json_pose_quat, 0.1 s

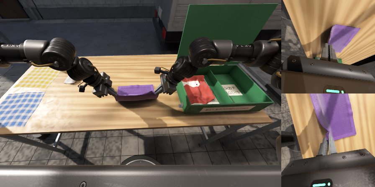R 493 -93 916, 10 43 -90, 99 3 12, 7. L 473 142 925, 13 -42 -90, 99 4 12, 3. Base. Head 0 52. Camera 125 -1 1374, 61 0 -79, 0 -100 0
{"right": {"position": [0.493, -0.093, 0.916], "rotation": [0.115, -0.668, -0.709, -0.195], "gripper": 0.007}, "left": {"position": [0.473, 0.142, 0.925], "rotation": [0.199, 0.683, 0.695, -0.106], "gripper": 0.003}, "base": [0.000, 0.000, 0.000], "head": [0.000, 0.908]}

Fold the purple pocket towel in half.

{"right": {"position": [0.485, -0.093, 0.907], "rotation": [0.119, -0.668, -0.709, -0.189]}, "left": {"position": [0.464, 0.142, 0.917], "rotation": [0.193, 0.682, 0.697, -0.112], "gripper": 0.000}}
